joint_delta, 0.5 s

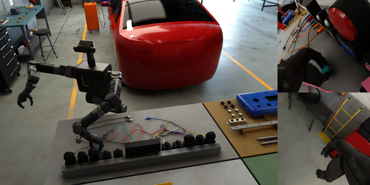R joints 129 74 -115 122 -113 85 -91, 443 -368 219, 10 9 -99, 76 -65 1, 44, tips 15 17 124, 23 76 125, 7 76 126, -10 41 66, -21 39 60. L joints 95 23 -117 68 -94 100 -25, 536 264 21, 3 1 -100, 35 -94 0, 18, tips 15 -30 124, 23 -63 125, 6 -63 125, -10 -43 56, -22 -42 51. Torso joints 302. Base. Camera 1431 919 1191, -79 -28 -55, -32 95 -3

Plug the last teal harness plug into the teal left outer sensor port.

R501500500500500501500501t500500500i501500500m500499499r500500500l500501500 L569529491605507519571526t500513500i500487500m500486500r500502508l500502506 B500500500
